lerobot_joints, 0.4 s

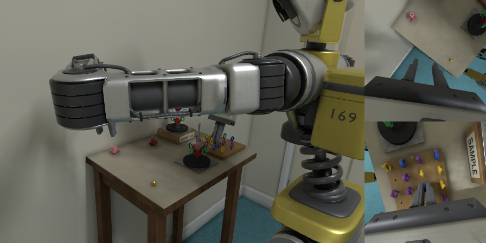R joints 87 51 -112 96 103 -53 -56, 440 -193 40, -2 34 -94, 100 6 0, 6. L joints 81 66 -80 95 -82 75 -33, 485 297 173, 17 -30 -94, -88 -48 0, 36. Torso joints 421. Base. Camera -187 648 454, 67 -67 -31, -70 -72 5
{"right_j1.pos": 87.0, "right_j2.pos": 50.7, "right_j3.pos": -112.4, "right_j4.pos": 96.3, "right_j5.pos": 103.0, "right_j6.pos": -53.2, "right_j7.pos": -55.7, "right_grip.pos": 6, "left_j1.pos": 81.4, "left_j2.pos": 65.6, "left_j3.pos": -80.0, "left_j4.pos": 95.5, "left_j5.pos": -82.4, "left_j6.pos": 75.3, "left_j7.pos": -33.2, "left_grip.pos": 33, "t1.pos": 421.1, "forward.pos": 0.0, "left.pos": 0.0, "turn_left.pos": 0.0}

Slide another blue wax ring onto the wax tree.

{"right_j1.pos": 88.8, "right_j2.pos": 51.7, "right_j3.pos": -111.5, "right_j4.pos": 97.8, "right_j5.pos": 103.4, "right_j6.pos": -55.3, "right_j7.pos": -54.8, "right_grip.pos": 6, "left_j1.pos": 81.4, "left_j2.pos": 65.6, "left_j3.pos": -80.0, "left_j4.pos": 95.5, "left_j5.pos": -82.4, "left_j6.pos": 75.2, "left_j7.pos": -33.2, "left_grip.pos": 33, "t1.pos": 421.2, "forward.pos": 0.0, "left.pos": 0.0, "turn_left.pos": 0.0}
